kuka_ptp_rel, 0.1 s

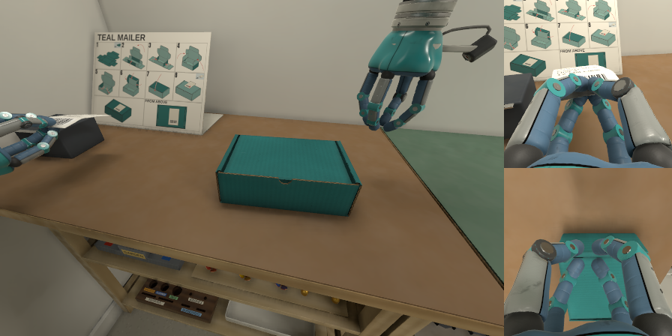R joints 96 37 -96 79 105 -72 -81, 520 -124 137, 1 0 -100, -75 66 0, 16, tips 0 -15 123, 15 0 123, 0 15 123, -15 0 123. L joints -24 30 14 112 131 -17 39, 410 458 122, 98 -17 8, -17 -69 70, 0, tips 0 7 123, 7 0 123, 0 -7 123, -6 0 124. Torso joints 496. Base. Head 13 34. Camera 162 19 258, 81 18 -56, 22 -98 0

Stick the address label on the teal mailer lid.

R: GRIP(16.4)
L: PTP_REL {A1 -0.76, A2 0.85, A3 -4.12, A4 3.61, A5 -1.96, A6 5.07, A7 0.80}
L: GRIP(0.0)
